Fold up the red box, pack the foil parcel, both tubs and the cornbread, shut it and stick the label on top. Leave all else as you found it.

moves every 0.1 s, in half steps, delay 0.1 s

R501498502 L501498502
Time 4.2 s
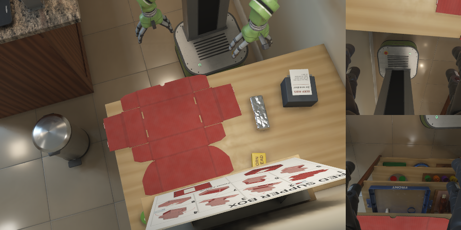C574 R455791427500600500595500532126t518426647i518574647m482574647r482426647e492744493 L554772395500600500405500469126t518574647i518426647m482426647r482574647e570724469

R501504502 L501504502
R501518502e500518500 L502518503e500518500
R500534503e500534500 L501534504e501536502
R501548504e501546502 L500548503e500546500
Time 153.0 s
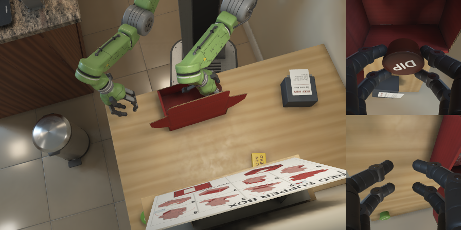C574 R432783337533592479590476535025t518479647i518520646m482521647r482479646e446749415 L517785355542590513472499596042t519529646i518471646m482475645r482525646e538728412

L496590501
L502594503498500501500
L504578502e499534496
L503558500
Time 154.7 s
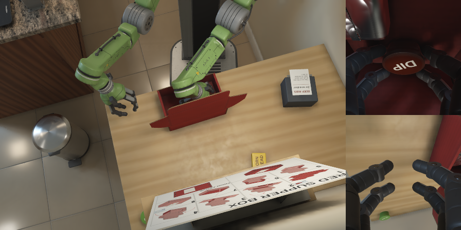C574 R432783337533592479590475535025t518479647i518520646m482521647r482479646e446748415 L515809354542590513470500596049t519532646i518468646m482471646r482529646e534741408

Lt500511500i500487501r500509501
Lt500501500i500490500
Lt500497500
Li500495500m500499500
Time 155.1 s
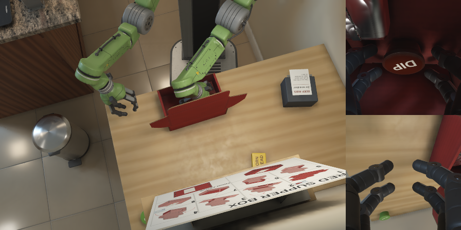C574 R432783337533592479590475535025t518479647i518520646m482521647r482479646e446748415 L515809354542590513470500596073t519545646i518456646m482460647r482541647e534741408

hold
L504500502500500503500i500499501
L504502502494500519500i500500501
L505504504488500541500i500501501
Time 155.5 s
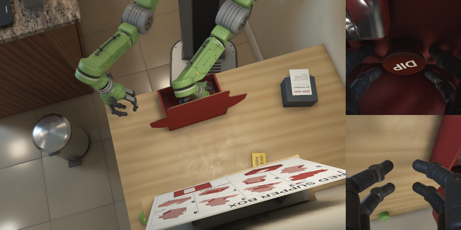C574 R432783337533592479590475535025t518479647i518520646m482521647r482479646e446748415 L515809354541590513470500596073t519542646i518453646m482459647r482541647e534741408

L506506505485500554500i500502500
L505504504484500552500i500503500
L505498494474502535500i500505500
L505490484462502513500i500505500
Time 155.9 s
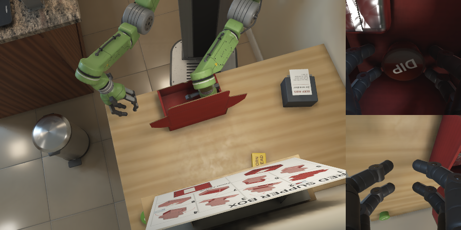C574 R432782337533592479590475535025t518479647i518520646m482521647r482479646e446748415 L515810354511599503470500595072t519542646i518454647m482459647r482541647e546748419

L507486482453502498500
L508484484449500488500
L508482487446500485500
L506484488448500484500
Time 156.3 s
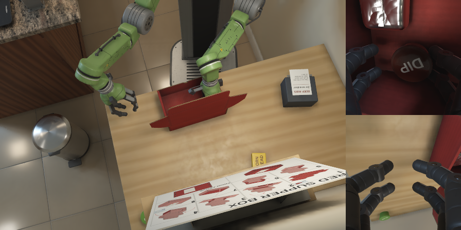C574 R432783337533592479590475535025t518479647i518520646m482521647r482479646e446748415 L516808349509596472471529591067t519542646i518459647m482459647r482541647e552755432

L505490494464500489500
L503494498
hold
hold
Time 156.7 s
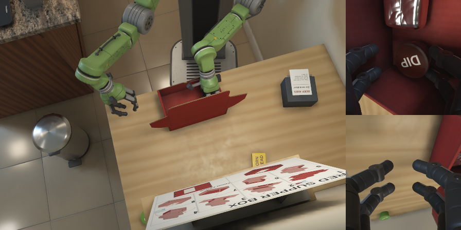C574 R432782337533592479590475535025t518479647i518520646m482521647r482479646e446748415 L517805347516585449475553581067t519542646i518459647m482459647r482541647e555758439

hold
hold
hold
L502500503
Le501510502
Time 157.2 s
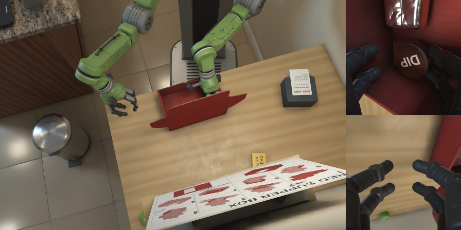C574 R432783337533592479590475535025t518479647i518520646m482521647r482479646e446748415 L517805347516585450475553581067t519542646i518459647m482459647r482541647e555758439

hold
hold
hold
L498450521523500508500t500505500i500495500m500494500r500505500
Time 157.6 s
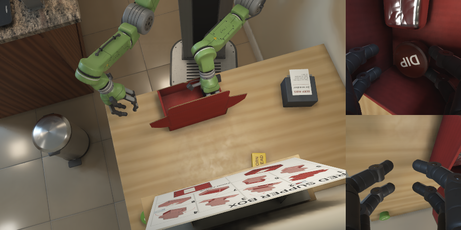C574 R432783337533592479590475535025t518479647i518520646m482521647r482479646e446748415 L517805347516585450475553581067t519542646i518459647m482459647r482541647e555759439

L497404542545502514500t500507500i500493500m500492500r500507500
L503386550552506513500m500493500
L523406550549514508500
L562440546537530502500
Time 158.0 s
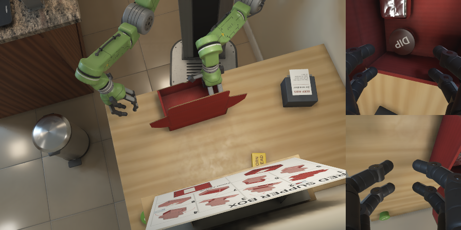C574 R432783337533592479590475535025t518479647i518520646m482521647r482479646e446748415 L517788355508596475474526593079t519548646i518453647m482453647r482547647e553750434

L601474544525548496500
L624492545518556494500
L625494544514558492500
L620496533513560490500
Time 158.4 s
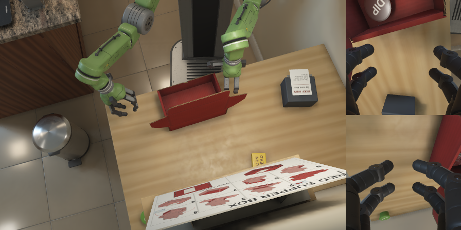C574 R432783337533592479590475535025t518479647i518520646m482521647r482479646e446748415 L537783365504599489507510599080t519548646i518452647m482452647r482548647e559745439

L610498517510562490500
L599500496506562488500
L588500477500562487500
Re500498500 L575502454495562486500e502520473
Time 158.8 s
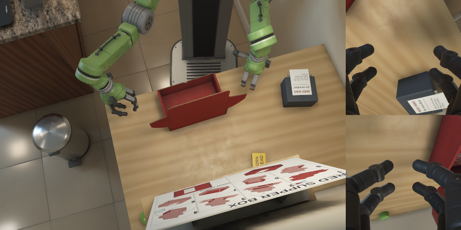C574 R432783337533592479590475535025t518479647i518520646m482521647r482479646e446748415 L558783367506599492549504587080t519548646i518452647m482452647r482548647e562747444

L565502436490562487500
L560502423486564488500
L556502415483564488500
L550502413483562488500
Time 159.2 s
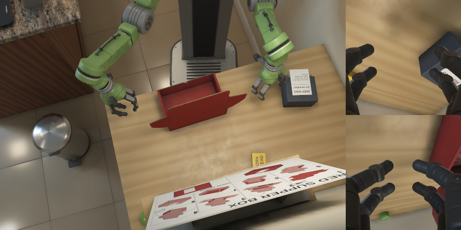C574 R432783337533592479590476535025t518479647i518520646m482521647r482479646e446748415 L572783352508598482583504556080t519548646i518452647m482452647r482548647e563753436

L540504410484558489500
L521506404487550492500
L502510399490540493500
L478512391492530496500
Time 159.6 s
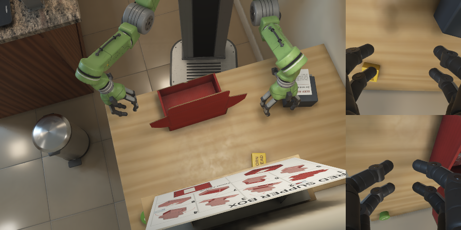C574 R432783337533592479590476535025t518479647i518520646m482521647r482479646e446748415 L578785333505595470598501521080t519548646i518452647m482452647r482548647e566757423

L460516387493522498500
L449516386494516499500
L444518385496514501500
L444516385496514501500
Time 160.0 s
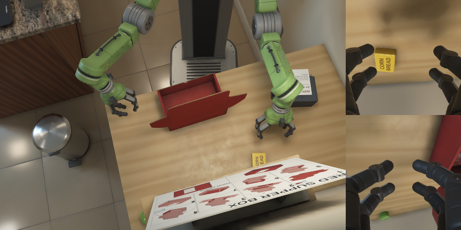C574 R432783337533592479590476535025t518479647i518520646m482521647r482479646e446748415 L570788309502595468600500506080t519548646i518452647m482452647r482548647e566753405

L450516393494514499500
L467508432
hold
L496498501
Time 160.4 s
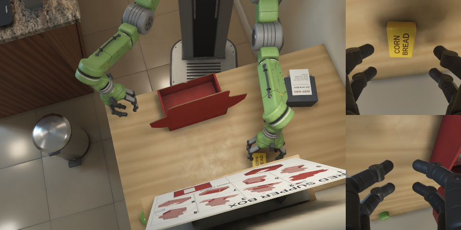C574 R432783337533592479590475535025t518479647i518520646m482521647r482479646e446748416 L562791290500594466600500498080t519548646i518452647m482452647r482548647e563744389

hold
L500504500t500496500i500502500m500503500r500498500
L500538487500502500500t500495500i500504500m500505500r500496500
L496570475t500498500i500501500m500501500r500499500
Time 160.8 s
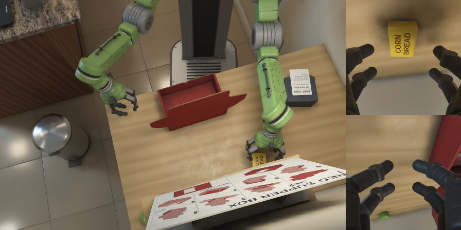C574 R432782337533592479590476535025t518479647i518520646m482521647r482479646e446748416 L562792290499594465600500498078t519547646i518453647m482453647r482547647e563744389

L496574475t500496500i500506500m500506500r500494500
L498556481t500499500i500502500m500502500r500498500
L500542487t500497500i500504500m500505500r500496500
L501534492t500501500i500500499m500499500r500500499
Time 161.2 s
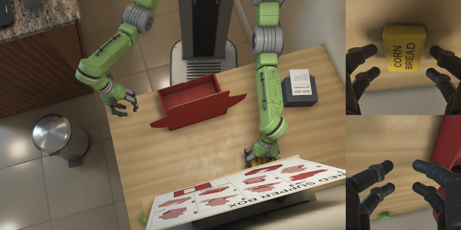C574 R432783337533592479590475535025t518479647i518520646m482521647r482479646e446748416 L561806285499594466600500497070t519543646i518457647m482457647r482543647e562743384

L502520496i500499500m500499500
Lt500501500i500499500r500501500
hold
hold
hold
